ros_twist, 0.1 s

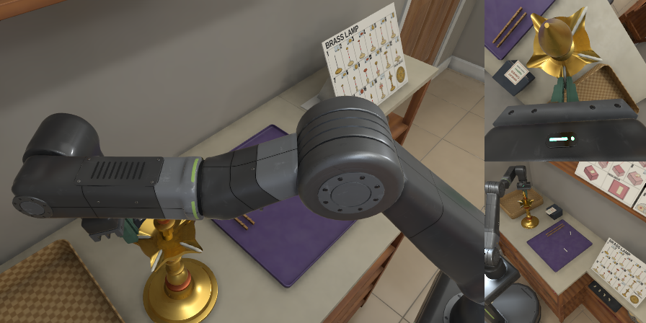R 650 318 257, -14 -15 -98, -73 68 0, 5. Base. Camera 265 489 835, 43 -54 -72, -78 -63 1

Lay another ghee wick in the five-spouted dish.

twist: {linear: {x: -0.005, y: -0.015, z: 0.000}, angular: {x: 0.00, y: 0.00, z: 0.00}}
gripper: {position: 0.006}
cmd_vel: {linear: {x: 0.000, y: 0.000}, angular: {z: 0.00}}
